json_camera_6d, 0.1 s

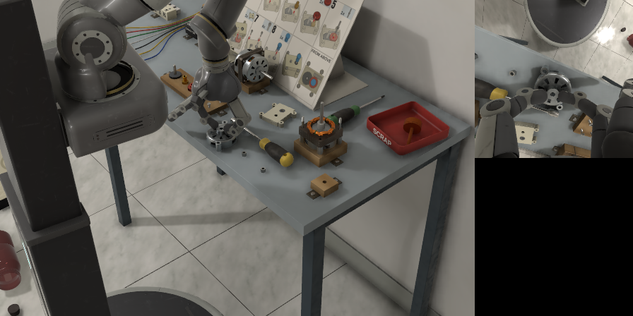R -41 -71 1716, 4 78 62, -85 -30 44, 17, tips 0 -23 158, 30 125 157, 0 17 160, -30 124 157. Camera 1046, -4 -78 -62
{"arm": {"position": [-0.041, -0.071, 1.716], "rotation": [-0.533, 0.545, -0.647, -0.845, -0.304, 0.440], "gripper": 0.017, "thumb": [0.000, -0.023, 0.158], "index": [0.030, 0.125, 0.157], "middle": [0.000, 0.017, 0.160], "ring": [-0.030, 0.124, 0.157]}}

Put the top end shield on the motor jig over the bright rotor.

{"arm": {"position": [-0.040, -0.070, 1.716], "rotation": [-0.533, 0.545, -0.647, -0.845, -0.304, 0.440], "gripper": 0.001, "thumb": [0.000, -0.021, 0.156], "index": [0.030, 0.122, 0.160], "middle": [0.000, 0.014, 0.158], "ring": [-0.030, 0.121, 0.160]}}
